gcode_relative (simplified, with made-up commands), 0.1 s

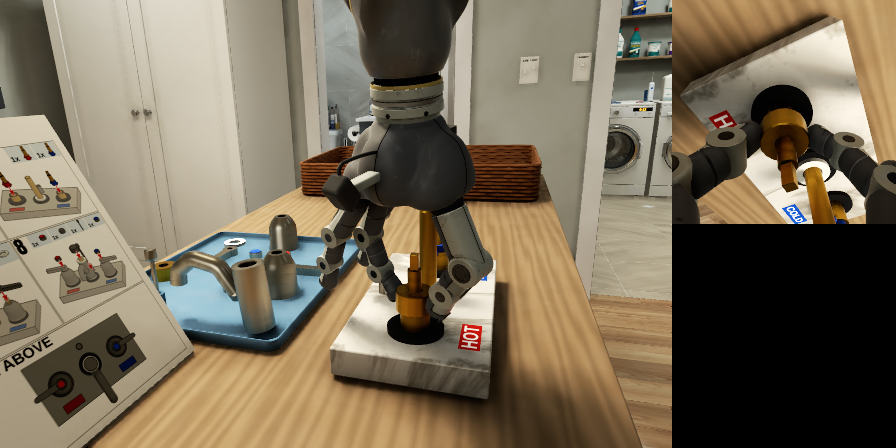R 451 117 920, 1 -16 -99, 93 -35 7, 31, tips 0 -28 175, 30 95 176, 0 26 178, -30 95 176. Base. Camera 328 537 1117, 43 -86 -28, -90 -43 -5

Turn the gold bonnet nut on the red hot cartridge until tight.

G91 G1 X-0.4 Y0.1 Z0.1 A-0.2 B-0.1 C-0.5 S16.8
M100 (thumb) 0.0 -8.0 2.0
M100 (middle) 0.0 13.0 6.0
